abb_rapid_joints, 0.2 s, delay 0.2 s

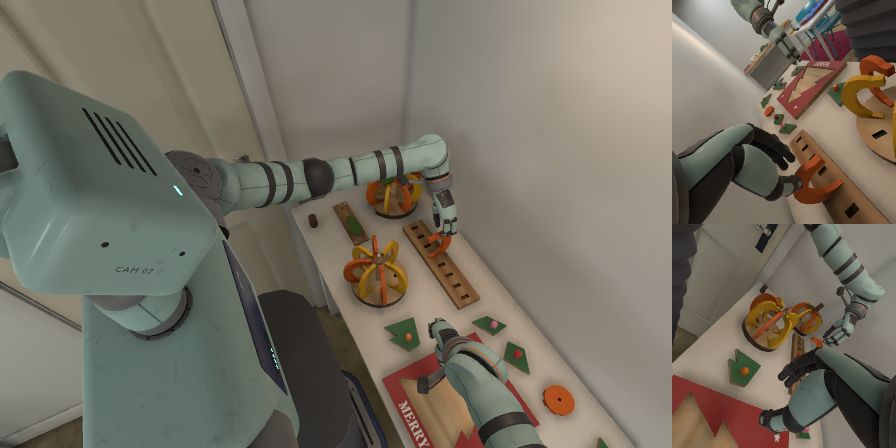R joints 57 51 -84 113 66 -42 23, 357 -66 152, 0 0 -100, 34 94 0, 42, tips 13 12 105, 18 66 105, 3 67 105. L joints 46 25 -20 50 104 -100 -51, 534 188 148, 0 0 -100, 0 100 0, 16, tips 12 -25 104, 20 -53 105, 6 -54 106. Torso joints 415. Base. Camera 132 -233 936, 17 57 -80, 91 -41 -10
T_ROB_R: MoveAbsJ [56.5,51.0,-83.6,113.3,66.0,-41.8,23.2], vmax, fine, tool0;
T_ROB_R: g_MoveTo 41.9;
T_ROB_R: Set_thumb [12.8,12.0,104.6];
T_ROB_R: Set_index [17.6,66.4,105.0];
T_ROB_R: Set_middle [3.5,66.7,105.3];
T_ROB_L: MoveAbsJ [46.1,24.6,-20.0,50.2,103.6,-99.8,-51.0], vmax, fine, tool0;
T_ROB_L: g_MoveTo 16.0;
T_ROB_L: Set_thumb [12.1,-24.8,104.5];
T_ROB_L: Set_index [20.2,-53.3,105.2];
T_ROB_L: Set_middle [5.5,-53.5,105.6];
Set_torso [415.3];
Set_base [0.0,0.0,0.0];

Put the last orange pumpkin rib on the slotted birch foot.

T_ROB_R: g_MoveTo 42.0;
T_ROB_R: Set_thumb [13.0,12.3,104.5];
T_ROB_R: Set_middle [3.5,66.8,105.3];
T_ROB_L: MoveAbsJ [46.4,23.7,-20.0,47.5,102.7,-98.8,-53.7], vmax, fine, tool0;
T_ROB_L: g_MoveTo 16.2;
T_ROB_L: Set_thumb [12.3,-24.2,104.6];
T_ROB_L: Set_index [20.2,-53.4,105.2];
T_ROB_L: Set_middle [5.5,-53.6,105.5];
Set_base [0.1,0.0,0.0];
